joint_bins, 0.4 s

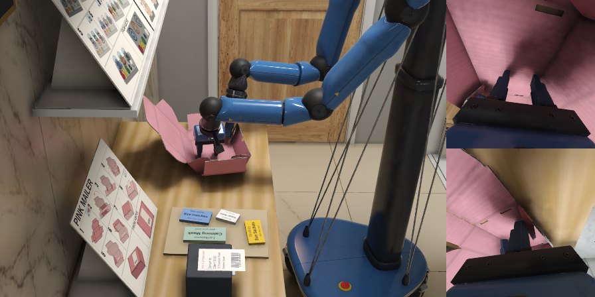R joints -11 5 99 17 -86 -57, 507 -62 41, 24 35 -91, -93 37 -10, 0. L joints -13 28 62 22 -85 -76, 588 11 19, 1 -38 -92, 100 3 0, 45. Torso joints 715. Base. Camera 795 1629 1061, -13 -83 -53, -99 15 1

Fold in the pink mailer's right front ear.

156 142 117 136 116 103 1 128 128 128 128 128 128 123 128 128 128 128
